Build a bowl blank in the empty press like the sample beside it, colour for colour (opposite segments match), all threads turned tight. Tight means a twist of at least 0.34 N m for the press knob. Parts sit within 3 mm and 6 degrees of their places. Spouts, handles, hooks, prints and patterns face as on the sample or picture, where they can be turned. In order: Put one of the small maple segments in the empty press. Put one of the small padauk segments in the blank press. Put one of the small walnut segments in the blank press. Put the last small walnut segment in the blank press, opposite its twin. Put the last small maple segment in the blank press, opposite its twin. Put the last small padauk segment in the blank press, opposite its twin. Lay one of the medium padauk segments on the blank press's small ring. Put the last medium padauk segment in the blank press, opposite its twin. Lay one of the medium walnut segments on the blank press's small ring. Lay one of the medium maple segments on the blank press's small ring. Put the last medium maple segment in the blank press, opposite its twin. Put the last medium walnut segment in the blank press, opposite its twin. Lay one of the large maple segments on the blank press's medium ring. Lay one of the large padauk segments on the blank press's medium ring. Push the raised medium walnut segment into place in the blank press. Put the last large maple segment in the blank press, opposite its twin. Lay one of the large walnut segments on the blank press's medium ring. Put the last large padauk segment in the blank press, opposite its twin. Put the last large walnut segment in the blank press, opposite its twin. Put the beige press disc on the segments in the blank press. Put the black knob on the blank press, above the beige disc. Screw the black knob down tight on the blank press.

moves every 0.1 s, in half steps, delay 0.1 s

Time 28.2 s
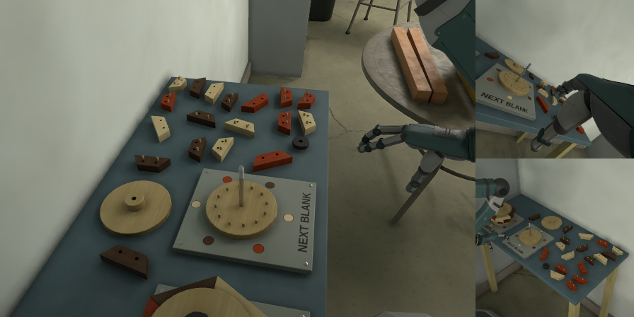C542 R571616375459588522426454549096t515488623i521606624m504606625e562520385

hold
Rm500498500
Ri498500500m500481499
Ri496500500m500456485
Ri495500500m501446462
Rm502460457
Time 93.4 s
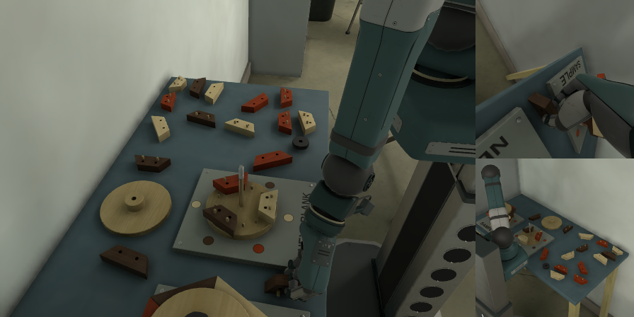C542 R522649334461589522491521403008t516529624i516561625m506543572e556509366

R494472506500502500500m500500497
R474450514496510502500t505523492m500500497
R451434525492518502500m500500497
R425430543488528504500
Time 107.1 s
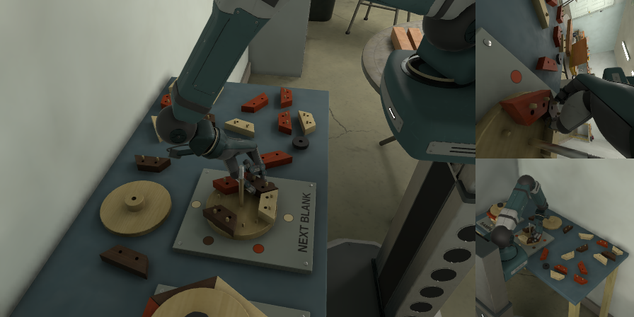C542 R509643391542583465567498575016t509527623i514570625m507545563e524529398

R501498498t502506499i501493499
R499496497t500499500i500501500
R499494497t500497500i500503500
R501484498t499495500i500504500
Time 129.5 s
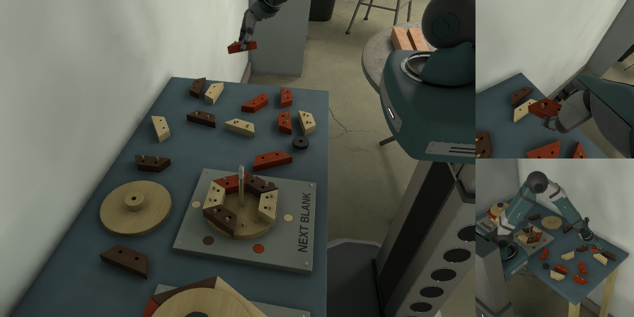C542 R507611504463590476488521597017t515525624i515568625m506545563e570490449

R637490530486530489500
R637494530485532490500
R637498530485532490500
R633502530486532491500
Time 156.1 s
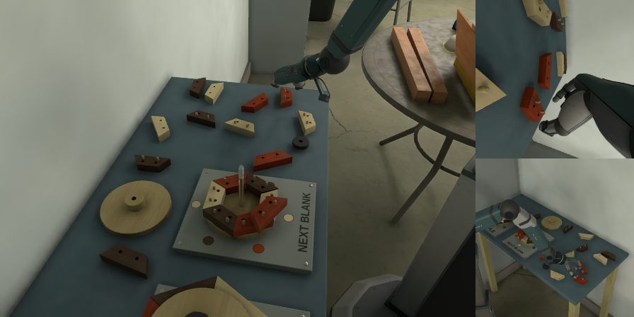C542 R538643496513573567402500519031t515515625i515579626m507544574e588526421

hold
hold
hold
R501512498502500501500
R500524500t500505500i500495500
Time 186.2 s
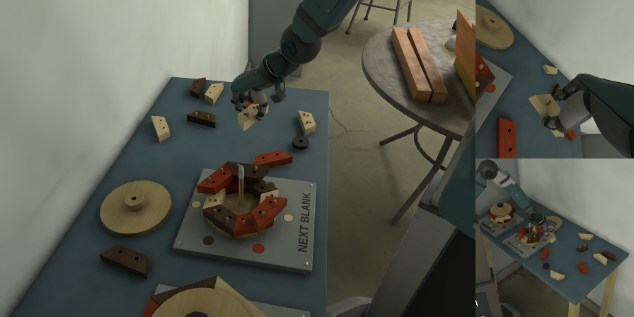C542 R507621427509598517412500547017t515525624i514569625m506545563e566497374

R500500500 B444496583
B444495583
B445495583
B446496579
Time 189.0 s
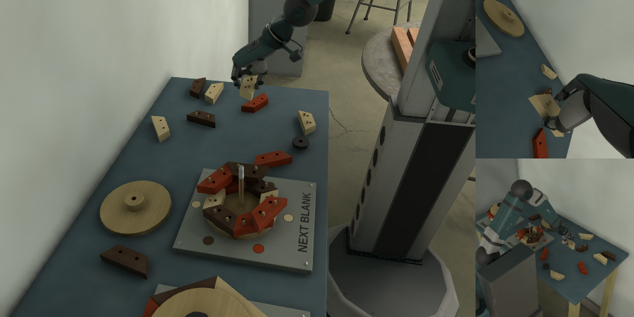C542 R507621461501598519400500503017t515525624i514569625m506545563e584497439

hold
hold
R502494489500498500500
R506488473500494500500
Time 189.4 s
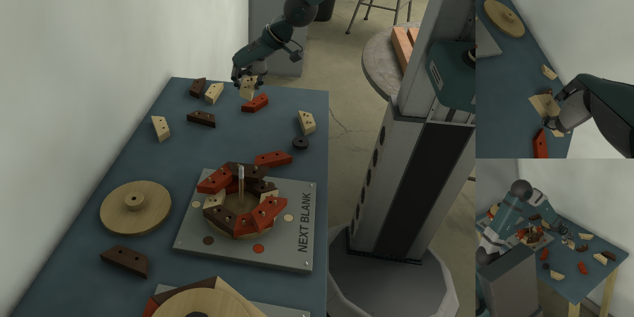C542 R507621460501598519400500503017t515525624i514569625m506545563e584497439

R510486443500490500500
R515486413499484502500
R519490389500478500500
R521496374498474499500
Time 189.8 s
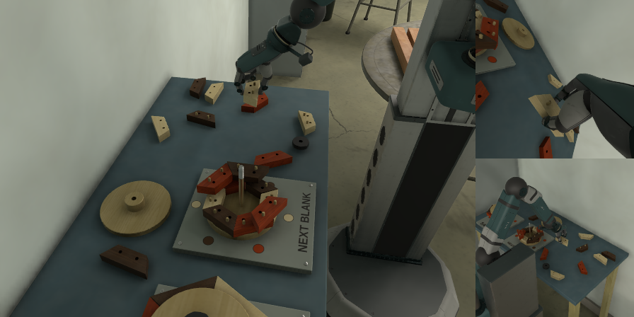C542 R509618447498598519400499494017t515525624i514569625m506545563e586494434

R522502365498472499500
R523506363498470499500
R524510361498470499500
R524516361497470501500
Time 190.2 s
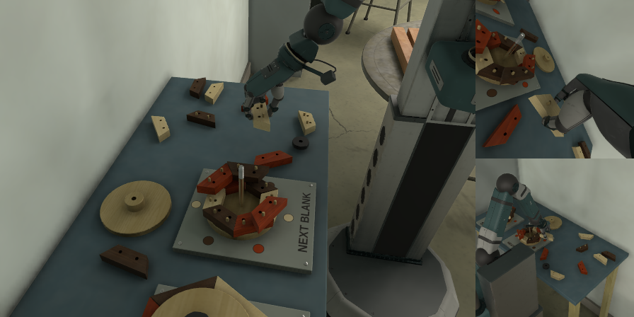C542 R513619420495598518404500474017t515525624i514569625m506545563e589491424

R523522363497470501500
R520530371498472499500
R518536393498478499500
R515540417497484501500
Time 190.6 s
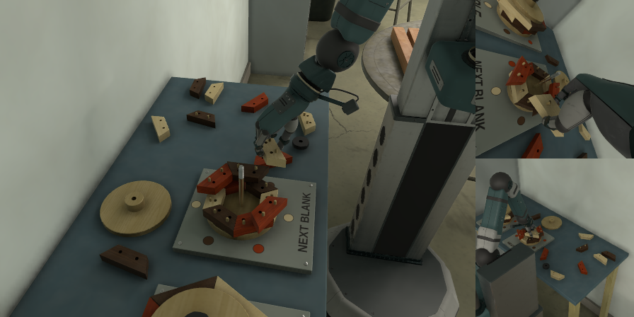C542 R518624394492598516411500455017t515525624i514569625m506545563e587493413

R510536447497490501500
R506528473
R502516489500498500500
hold
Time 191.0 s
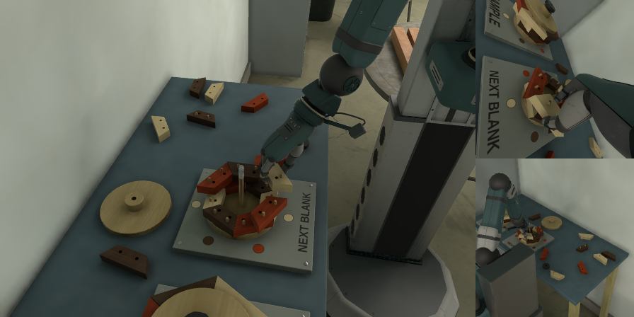C542 R519631385491599515414500449017t515525624i514569625m506545563e583498407

hold
hold
R500508500497502501500
R497516501497504501500
R494520498497504501500
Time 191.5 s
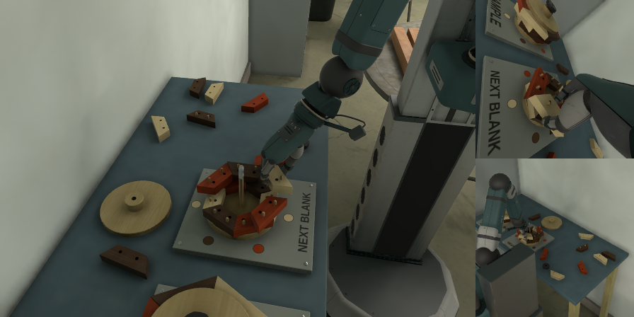C542 R519631385491599514414499449017t515525624i514569625m506545563e582499406

R492516497
R494514498
R498512499
R498514499
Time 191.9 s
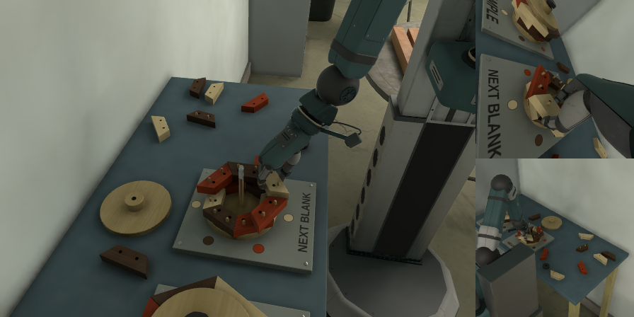C542 R518635385491599513413498451017t515525624i514569625m506545563e579502406

R498514499
R500520500
R500526500
R500524500
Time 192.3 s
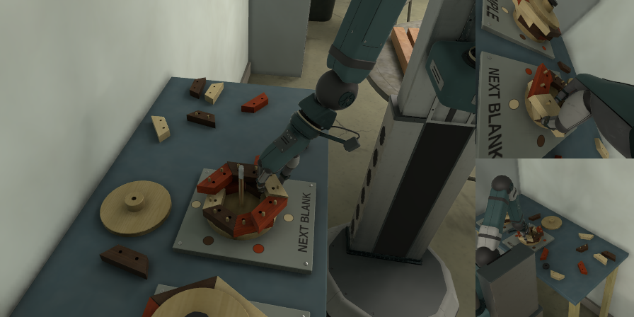C542 R517637384490599513413498451017t515525624i515569625m506545563e577504405

R500516500
hold
hold
R500506500t501514497i502487497
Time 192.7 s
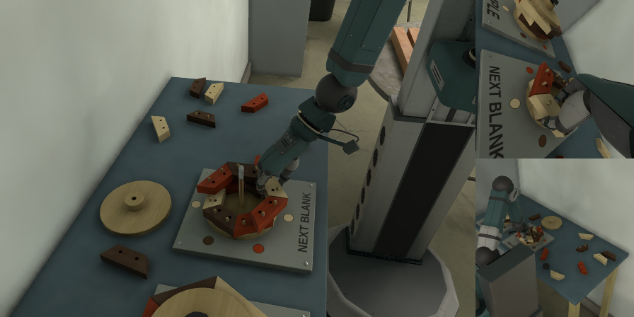C542 R517639385490599513413498451017t515525624i515569625m506545563e576505405

R500498500t500501500i500500501
R500498500501500498500t500498500i500502500
R500494500t500496500i500504500
R500484500t500492499i500507499m500499503
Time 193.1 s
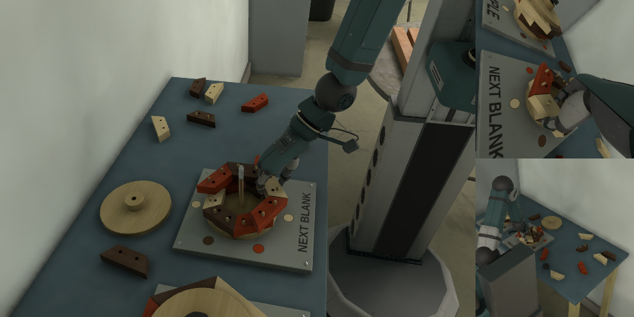C542 R517638385491599513413499451020t515523625i514571626m506545563e577504405

R502472504t500492500i501507500m500500506
R513466527503502499500t500496500i501503500m500499507
R524464556506504499500m500500506
R536476589508508498500t500501500m500500505
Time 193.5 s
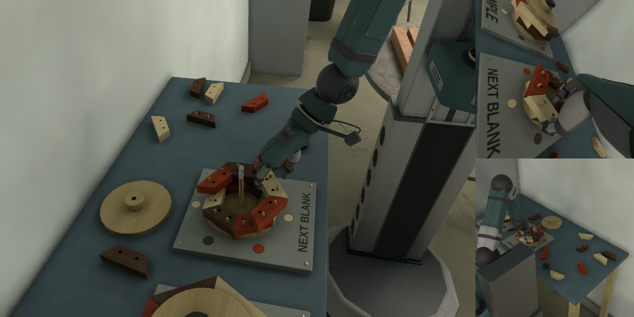C542 R518633387491599514413499451031t515515625i515578625m506544569e580501407

R545492612508512498500
R549502624511516498500
R551506629511516498500
R549510631511518498500
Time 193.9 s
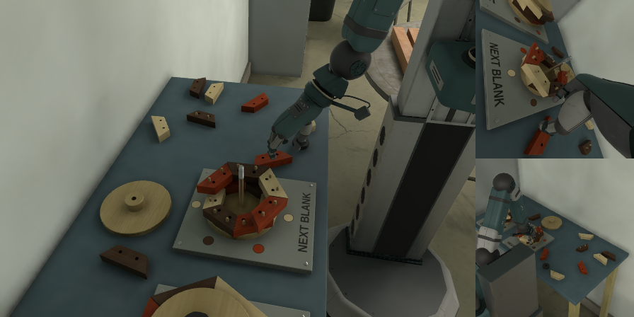C542 R527630407494598520409503458030t515516625i515577625m506544574e585495416

R548512630510520495500t500499500i500501500
R548516630510522495500
R548518630510524495500
R549524628509524494500i500501500
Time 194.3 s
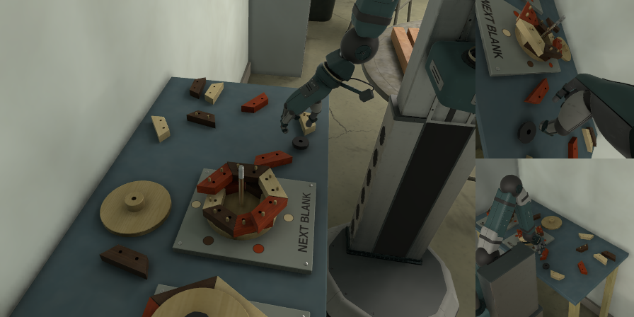C542 R538633433499596527404507472030t515515625i515578625m506544574e586494428

R546528622509524494500
R541534604508520495500
R533536583505516496500
R521532553505510496500
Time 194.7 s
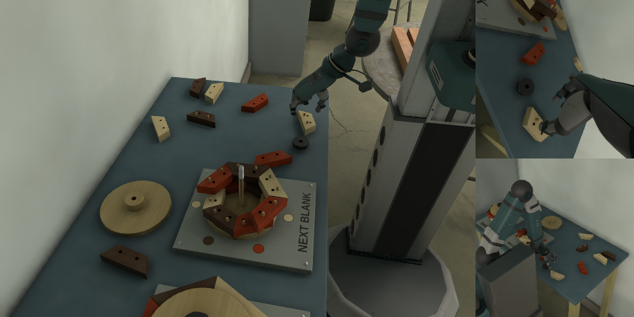C542 R547638456508595532401512488031t515515625i515578625m506544574e584497442

R510526530
R504514512
hold
hold
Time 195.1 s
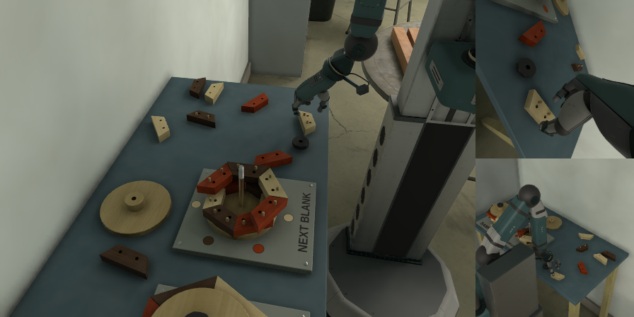C542 R550644463511594533401514493031t515515625i515578625m506544574e581502448

hold
R499514502
R500526500t500505500i500495500
R500532500
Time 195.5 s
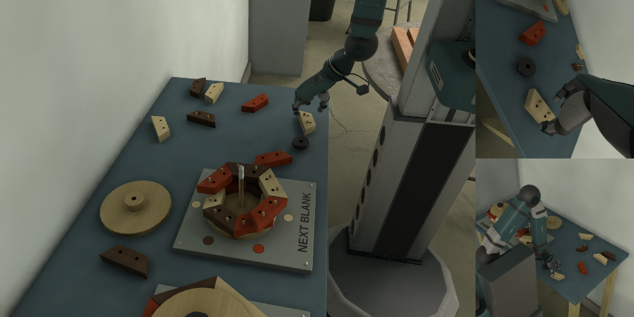C542 R550644463511594533401514493031t515515625i515578625m506544574e580502448

R500532500t500505500
R500526500t500505500i500496500
R500520500t500504500i500496500
Rt500504500i500496500
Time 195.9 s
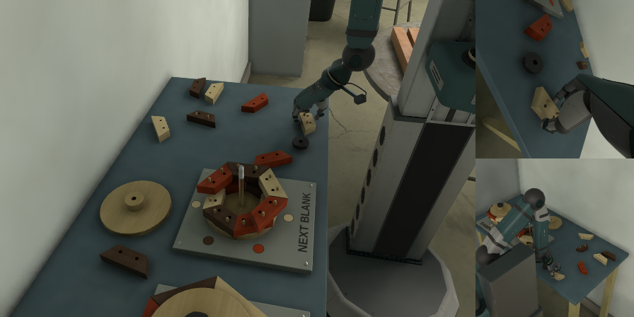C542 R550651463511594533401514493023t515521625i515573625m506544574e576508450

R501504498t500505500i500501500
Rt500502500i500499500
R500500500498502499500t500502499i500498499m500500499
R499500502494510498500t501502499i500496499m500500498
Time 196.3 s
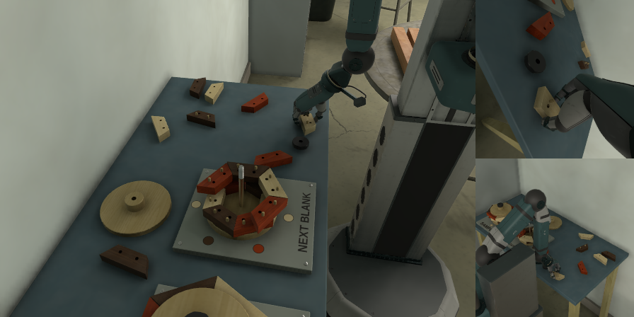C542 R550652463511594533401514493019t515524625i515572625m506544574e575510451

R498500503488520500500i500496500m500500497
R498498506480536502500
R498498506472550503500
R500500507468558506500
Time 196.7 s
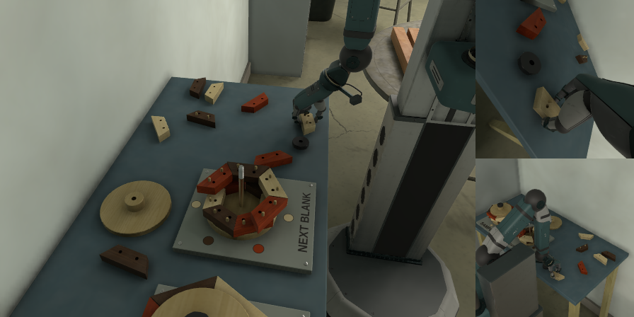C542 R550652464515596523401514506019t515523624i515571625m506544571e576509452

R500500507471558508500
R500500507479546508500
R501500506487530506500
R502500504493514503500
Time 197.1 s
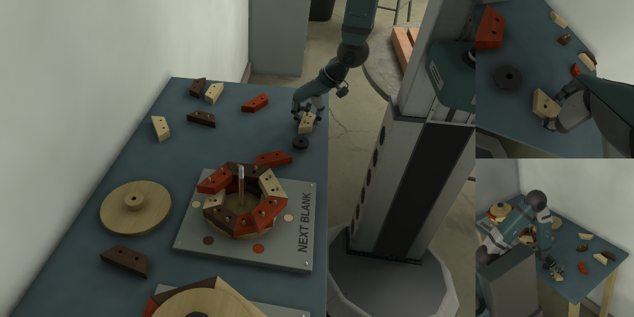C542 R550652464514599497409514540019t515523624i515570625m506544571e577508454

R502500501
hold
hold
Rt501509498i501492498
